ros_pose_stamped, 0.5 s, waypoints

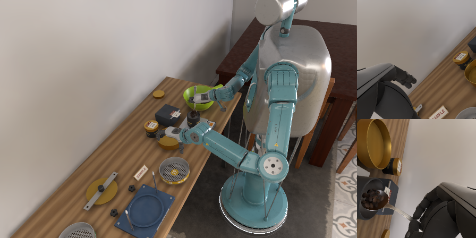R 427 -94 180, 51 -61 -60, 84 50 20, 0, tips 18 35 106, 20 53 107, 6 36 90. L 452 329 248, 28 -10 -95, -90 32 -30, 96, tips 15 12 123, 21 -106 124, 4 -106 125. Base. Camera 189 1081 1076, 21 -73 -65, -97 -23 -6
right_pose: {position: {x: 0.4275, y: -0.0939, z: 0.1799}, orientation: {x: 0.478, y: 0.757, z: -0.139, w: 0.423}}
right_gripper: {position: 0.0000}
right_thumb: {thumb_x: 0.0184, thumb_y: 0.0355, thumb_z: 0.1064}
right_index: {index_x: 0.0196, index_y: 0.0533, index_z: 0.1075}
right_middle: {middle_x: 0.0060, middle_y: 0.0361, middle_z: 0.0902}
left_pose: {position: {x: 0.4524, y: 0.3286, z: 0.2479}, orientation: {x: -0.569, y: 0.808, z: -0.123, w: 0.087}}
left_gripper: {position: 0.0960}
left_thumb: {thumb_x: 0.0152, thumb_y: 0.0120, thumb_z: 0.1231}
left_index: {index_x: 0.0212, index_y: -0.1057, index_z: 0.1242}
left_middle: {middle_x: 0.0041, middle_y: -0.1062, middle_z: 0.1253}
base: {forward: 0.0000, left: 0.0000, turn_left: 0.000}

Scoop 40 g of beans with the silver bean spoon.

right_pose: {position: {x: 0.3888, y: -0.0503, z: 0.1742}, orientation: {x: 0.339, y: 0.609, z: -0.196, w: 0.690}}
right_gripper: {position: 0.0004}
right_thumb: {thumb_x: 0.0184, thumb_y: 0.0384, thumb_z: 0.1050}
right_index: {index_x: 0.0200, index_y: 0.0504, index_z: 0.1057}
right_middle: {middle_x: 0.0060, middle_y: 0.0362, middle_z: 0.0904}
left_pose: {position: {x: 0.4524, y: 0.3286, z: 0.2478}, orientation: {x: -0.569, y: 0.808, z: -0.123, w: 0.087}}
base: {forward: 0.0000, left: 0.0002, turn_left: 0.000}
